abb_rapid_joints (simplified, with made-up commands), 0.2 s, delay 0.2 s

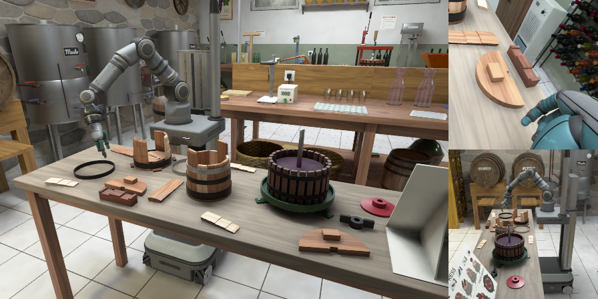R joints 18 33 -5 100 45 49 -82, 486 -75 101, -24 10 -97, 83 54 -15, 39, tips 13 4 105, 13 74 105, 5 37 62. Torso joints 538. Base. Camera 1280 778 514, -86 -37 -36, -39 92 0
MoveAbsJ [18.4,33.0,-5.0,99.6,45.2,48.7,-81.8], v10, fine, tool0;
g_MoveTo 38.9;
Set_thumb [12.6,3.9,104.5];
Set_index [12.8,74.2,105.3];
Set_middle [5.5,36.6,62.0];
Set_torso [538.0];
Set_base [0.0,0.0,0.0];

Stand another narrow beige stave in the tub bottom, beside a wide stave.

MoveAbsJ [18.5,32.8,-4.9,99.9,45.2,48.7,-81.9], v200, fine, tool0;
Set_index [12.7,74.1,105.3];
Set_middle [5.5,36.3,61.3];
Set_base [48.4,-8.6,0.0];
